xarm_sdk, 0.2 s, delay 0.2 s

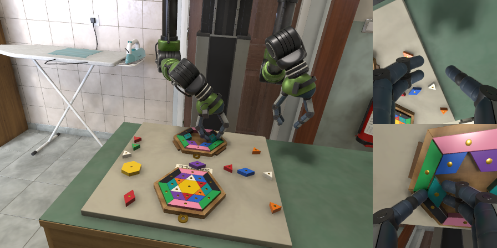R 395 6 883, 1 19 -98, -2 -98 -19, 20, tips 0 -19 145, 12 18 146, -12 18 147. L 422 233 980, 0 0 -100, 44 90 0, 31, tips 0 24 146, 12 -24 147, -12 -23 147. Base. Camera 1164 6 1307, -89 -11 -45, -15 99 5
right.set_servo_cartesian([394.9, 5.7, 883.2, -169.1, -0.1, -1.3])
right.set_gripper_position(133)
right.move_thumb(0.0, -19.0, 145.3)
right.move_index(11.5, 17.8, 146.2)
right.move_middle(-11.5, 17.9, 146.5)
left.set_servo_cartesian([422.4, 233.2, 979.6, -179.9, 0.0, 154.0])
left.set_gripper_position(206)
left.move_thumb(0.0, 24.2, 145.6)
left.move_index(11.5, -23.9, 146.9)
left.move_middle(-11.5, -23.0, 146.6)
base.move(0.0, 0.0, 0.0)

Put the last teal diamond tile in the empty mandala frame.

right.set_servo_cartesian([394.4, 5.9, 880.5, -169.1, -0.2, -1.3])
right.set_gripper_position(33)
right.move_thumb(0.0, -15.2, 144.5)
right.move_index(11.5, 14.7, 146.2)
right.move_middle(-11.5, 13.8, 145.4)
left.set_servo_cartesian([422.5, 233.2, 979.6, -179.9, 0.0, 154.0])
left.move_middle(-11.5, -22.5, 146.6)
base.move(0.1, 0.1, 0.0)
